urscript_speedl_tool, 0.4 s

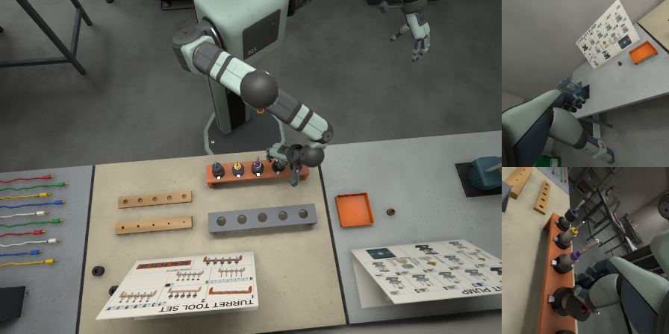R 86 938 356, -1 100 0, -81 -1 59, 14, tips 17 34 101, 20 60 106, 5 61 106, -9 34 53. L 487 732 665, 0 100 0, -60 0 80, 81, tips 13 10 103, 18 -89 104, 3 -89 105, -11 -90 102. Base. Camera 1087, 0 94 34, 100 0 0

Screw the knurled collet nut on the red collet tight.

speedl(in_tool([-0.001, -0.002, 0.001, 0.00, 0.00, 0.00]), a=5) # right
rq_move(69) # right
set_thumb([-0.010, -0.038, -0.005]) # right
set_index([0.000, 0.000, 0.000]) # right
set_middle([0.000, 0.000, 0.000]) # right
set_ring([0.000, -0.001, 0.003]) # right
speedl(in_tool([-0.002, -0.003, 0.002, 0.00, 0.00, 0.00]), a=5) # left
rq_move(0) # left
set_thumb([0.000, 0.000, 0.000]) # left
set_index([0.000, 0.000, 0.000]) # left
set_middle([0.000, 0.000, 0.000]) # left
set_ring([0.000, 0.000, 0.000]) # left
set_base([0.000, 0.000, 0.000])
